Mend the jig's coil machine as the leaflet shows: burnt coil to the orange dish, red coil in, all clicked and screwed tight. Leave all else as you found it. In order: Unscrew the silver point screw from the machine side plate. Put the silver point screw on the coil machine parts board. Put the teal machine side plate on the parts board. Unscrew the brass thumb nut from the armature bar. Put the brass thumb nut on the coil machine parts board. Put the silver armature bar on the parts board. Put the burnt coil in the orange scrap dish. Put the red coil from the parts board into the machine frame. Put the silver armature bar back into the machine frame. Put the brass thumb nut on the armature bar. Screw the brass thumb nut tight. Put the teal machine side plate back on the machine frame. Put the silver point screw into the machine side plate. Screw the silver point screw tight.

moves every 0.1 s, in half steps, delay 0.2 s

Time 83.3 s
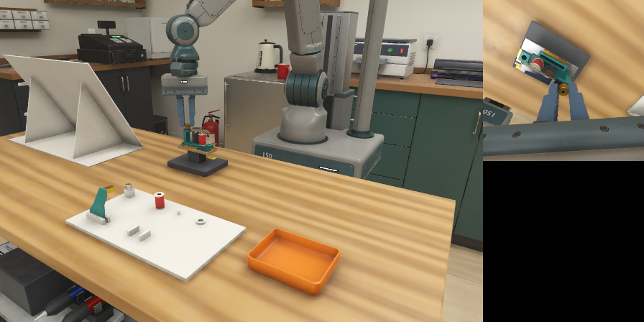C521 R464561475500600500400500496013e532453501

R498500501501492502500
R498500501500450500500
R498500501500406500500
R498500501498384501500
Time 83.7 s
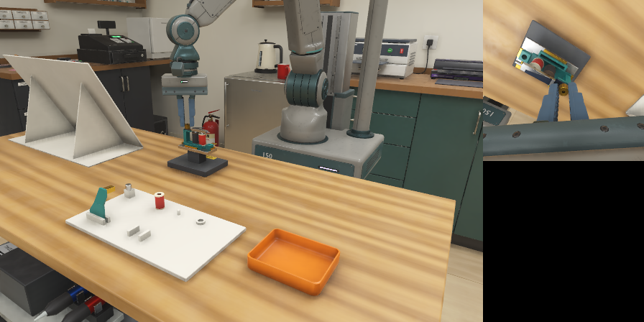C521 R464561475500600500401500489012e532453501

R498500501498380501500
R498500501498378501500
R498500501500378500500
R496500500498378501500
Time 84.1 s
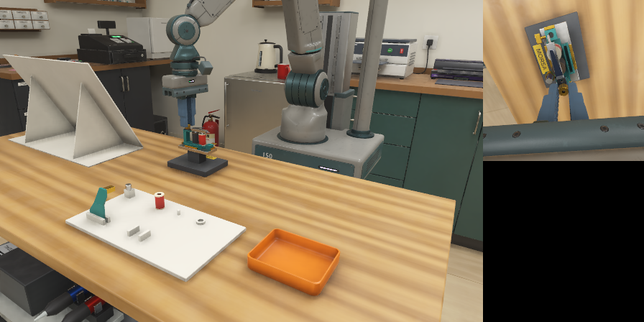C521 R464561475500600500441500419012e530452503

R496500500498378501500
R496500500498378501500
R497500499498378501500
R497500499498378501500
